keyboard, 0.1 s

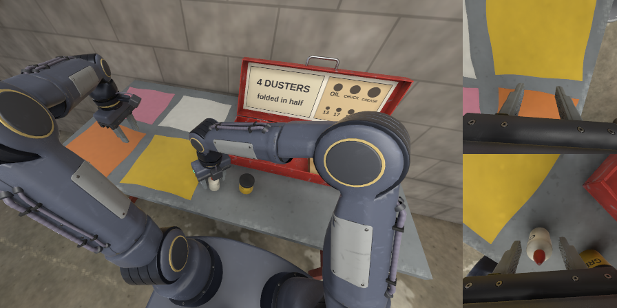R -60 548 308, 0 100 0, 87 0 49, 60. L -350 449 438, 0 100 0, -27 0 -96, 49. Base. Camera 591, 0 79 61, 100 0 0

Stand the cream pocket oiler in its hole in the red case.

R> x3
